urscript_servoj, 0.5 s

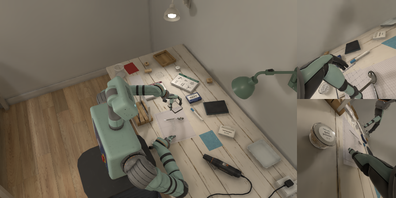R joints 38 16 -76 102 25 -86 69, 336 63 -12, 16 -15 -98, 71 70 1, 25, tips 47 87 62, 23 121 81, 4 129 85. L joints 17 53 -20 104 58 -57 60, 503 296 82, 9 -34 -94, -99 -12 -6, 67, tips 13 8 104, 18 -71 105, 4 -71 106. Torso joints 269. Base. Camera -72 -748 1462, 23 64 -74, 92 -40 -6
servoj([0.6679, 0.2754, -1.3333, 1.7826, 0.4290, -1.5015, 1.2062]) # right
rq_move(174) # right
set_thumb([0.047, 0.087, 0.062]) # right
set_index([0.023, 0.121, 0.081]) # right
set_middle([0.004, 0.129, 0.085]) # right
servoj([0.2920, 0.9233, -0.3553, 1.8075, 1.0078, -0.9961, 1.0457]) # left
rq_move(44) # left
set_thumb([0.013, 0.008, 0.104]) # left
set_index([0.018, -0.071, 0.105]) # left
set_middle([0.004, -0.071, 0.106]) # left
set_torso([0.269])
set_base([0.000, 0.000, 0.0000])

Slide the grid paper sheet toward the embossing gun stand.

servoj([0.6721, 0.2640, -1.3302, 1.7626, 0.4685, -1.5252, 1.1933]) # right
rq_move(221) # right
set_thumb([0.047, 0.087, 0.063]) # right
set_index([0.024, 0.115, 0.087]) # right
set_middle([0.006, 0.121, 0.094]) # right
servoj([0.2940, 0.9237, -0.3556, 1.8066, 1.0096, -0.9975, 1.0459]) # left
rq_move(93) # left
set_thumb([0.013, -0.001, 0.106]) # left
set_index([0.017, -0.066, 0.105]) # left
set_middle([0.003, -0.067, 0.105]) # left
set_base([0.000, 0.000, -0.0002])
